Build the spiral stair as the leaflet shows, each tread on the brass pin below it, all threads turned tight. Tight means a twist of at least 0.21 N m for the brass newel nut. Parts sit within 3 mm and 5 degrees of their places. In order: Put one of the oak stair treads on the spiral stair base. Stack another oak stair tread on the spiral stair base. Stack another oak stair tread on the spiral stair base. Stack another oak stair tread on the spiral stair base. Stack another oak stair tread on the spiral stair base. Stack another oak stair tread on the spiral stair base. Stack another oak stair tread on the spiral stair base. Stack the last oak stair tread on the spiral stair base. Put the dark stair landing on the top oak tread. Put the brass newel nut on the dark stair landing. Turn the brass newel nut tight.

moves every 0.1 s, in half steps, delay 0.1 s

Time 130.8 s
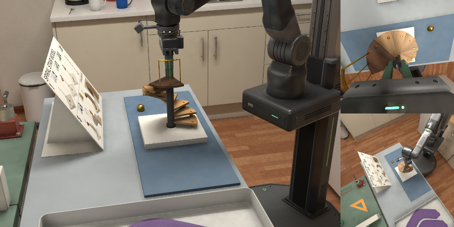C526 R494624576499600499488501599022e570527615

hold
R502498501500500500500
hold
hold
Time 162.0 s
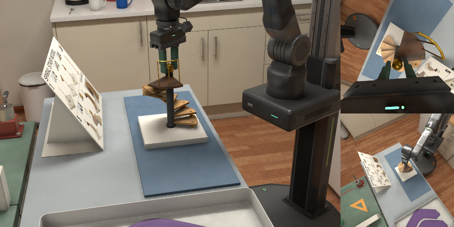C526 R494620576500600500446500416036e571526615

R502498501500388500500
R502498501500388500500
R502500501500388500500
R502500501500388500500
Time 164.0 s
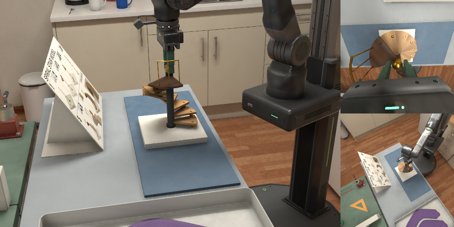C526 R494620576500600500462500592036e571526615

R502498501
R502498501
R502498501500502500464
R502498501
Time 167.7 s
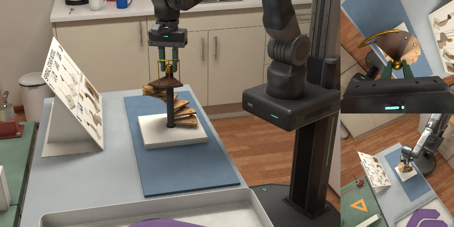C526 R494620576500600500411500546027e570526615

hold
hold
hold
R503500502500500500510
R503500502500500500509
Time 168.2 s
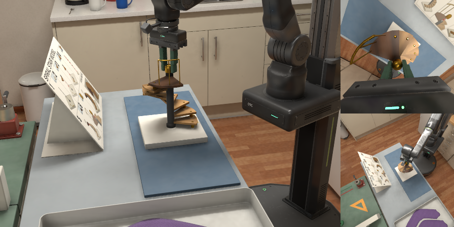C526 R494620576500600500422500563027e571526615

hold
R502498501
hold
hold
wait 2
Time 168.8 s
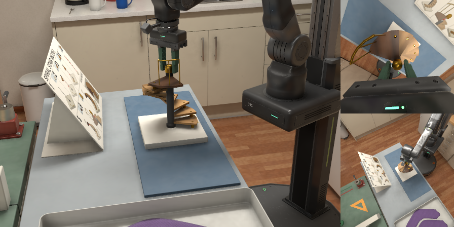C526 R494620576500600500422500563036e570526615

hold
R502498501500456500500
R502498501500412500500
R502498501500394500500
R502500501499392502500
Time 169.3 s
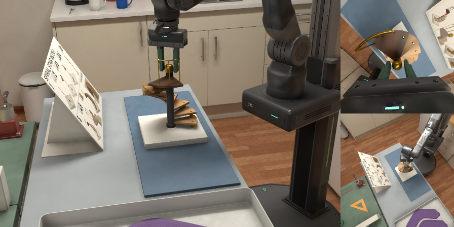C526 R494620576500600500401500516036e570526615

R502500501499390502500
R503498502500392500500
R502498501500392500500
R502498501500392500500
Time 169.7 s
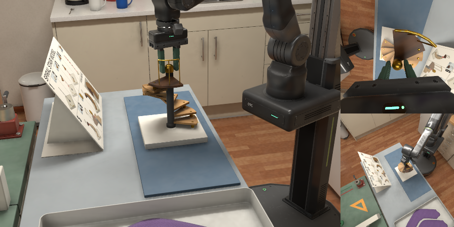C526 R494620576500600500420500440036e571526615

R502498501500392500500
R502498501500392500500
R502498501500392500500
R503500502500392500500
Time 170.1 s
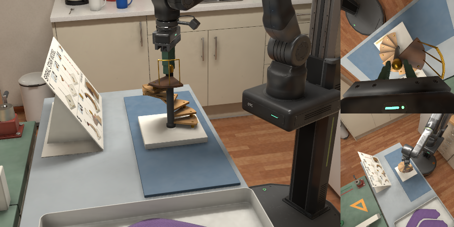C526 R494620576500600500488500401036e571526615

R503500502500392500500
R502498501500392500500
R502498501500392500500
R502498501500392500500
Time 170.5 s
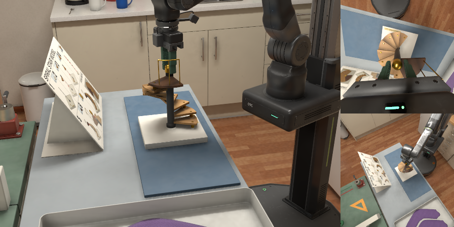C526 R494620576500600500563500422036e570526615

R503498502500392500500
R502498501500392500500
R502498501499392502500
R502500501499400502500
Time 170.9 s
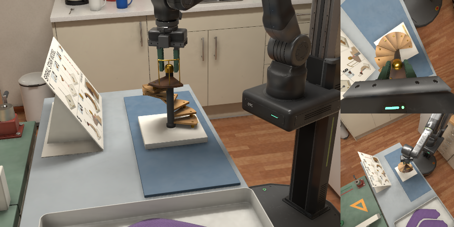C526 R494620576500600500600500491036e570526615

R503498502500436500500
R502498501502476501500
hold
hold
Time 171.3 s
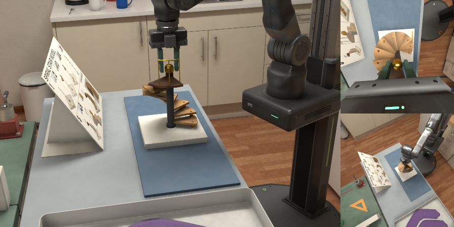C526 R494620576500600500598500520036e571526615

R503498502500500500464
hold
hold
hold
hold
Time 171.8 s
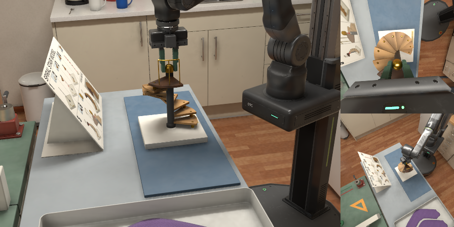C526 R494620576500600500598500520027e571526615

hold
R502500501500548500500
R502500501500594500500
R502500501500610500500
R502500501500612500500
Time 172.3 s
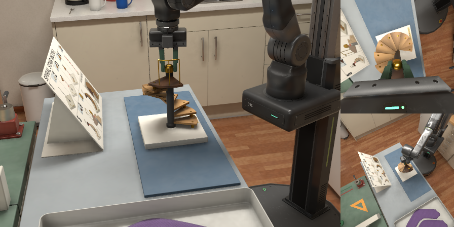C526 R494620576500600500597500477027e571526615

R502500501500612500500
R502500501500612500500
R502500501500614500500
R502500501499614502500
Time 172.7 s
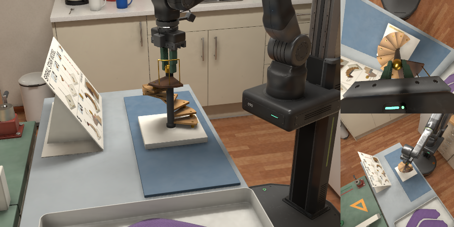C526 R494620576500600500548500412027e570526615

R502500501499612502500
R502500501500612500500
R502500501500614500500
R502500501500614500500
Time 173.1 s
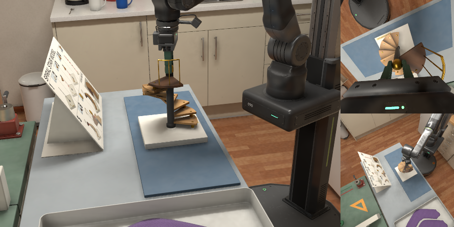C526 R494620576500600500468500405027e571526615

R502500501500614500500
R502500501500614500500
R502498501500604500500
R502498501500592500500
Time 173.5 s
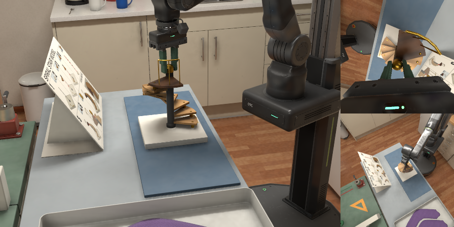C526 R494620576500600500409500459027e570526615

R502498501500576500500
R502498501500562500500
R502498501500538500500
hold
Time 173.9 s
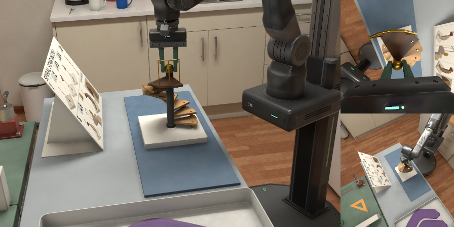C526 R494620576500600500400500508028e570526615

hold
hold
R503498502499500502523
hold
hold
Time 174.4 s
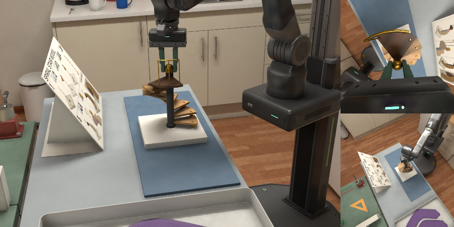C526 R494620576500600500401500510027e571526615

R502498501
hold
hold
hold
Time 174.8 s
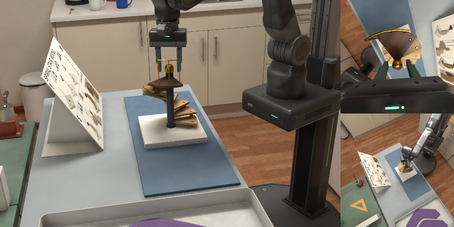C526 R494620576500600500401500510050e571526615

hold
R502474501500500500540
R502446501500500500540
R503422502500500500540
R502408504500500500540
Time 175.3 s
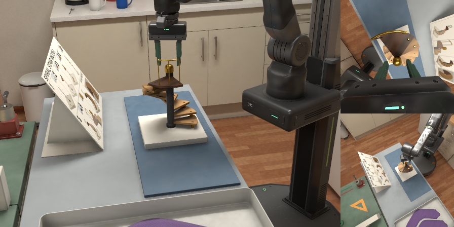C526 R494611576500600500401500510050e573525617

R503402510500500500540
R504408518500500500539
R504424524
R504446524
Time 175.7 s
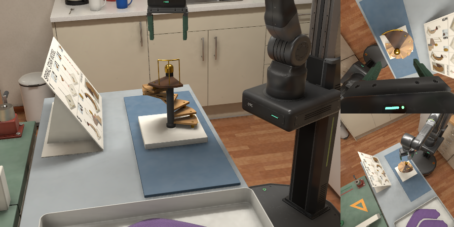C526 R495592579500600499401500510100e577523621

R505470516
hold
hold
hold
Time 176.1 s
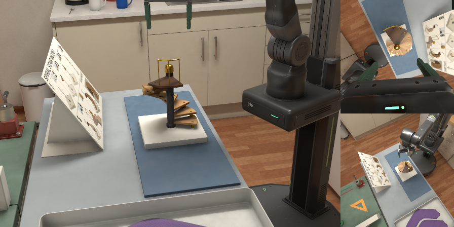C526 R495588581500600499401500510110e578522622

hold
hold
hold
hold
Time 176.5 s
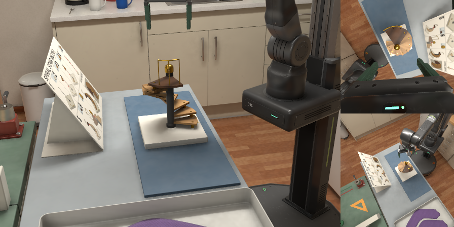C526 R495588581500600500401500510110e578522622

hold
hold
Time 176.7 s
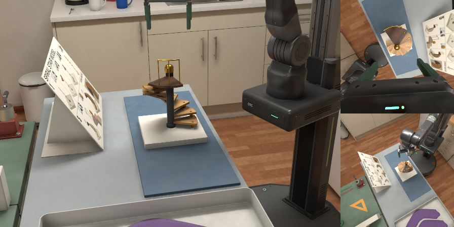C526 R495588581500600500401500510110e578522622

hold
hold
hold
hold
R502498501
done
